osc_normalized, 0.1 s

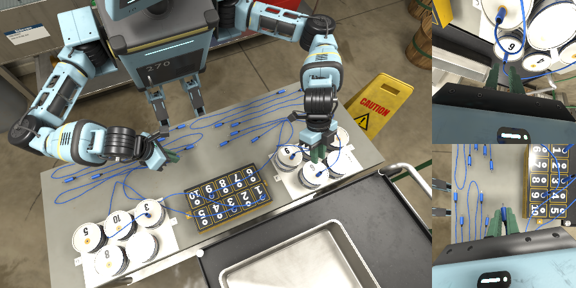R 487 -112 160, 1 51 -86, 96 23 15, 12. L 658 320 144, 50 4 -86, -20 98 -7, 22. Base. Camera 825 -92 876, -41 15 -90, 37 93 -1

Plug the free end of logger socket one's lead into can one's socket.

[0.084, -0.076, 0.020, -0.084, -0.047, 0.043, 1.00, -0.068, -0.039, 0.008, -0.109, 0.088, 0.104, 0.61, 0.000, 0.000, 0.000]
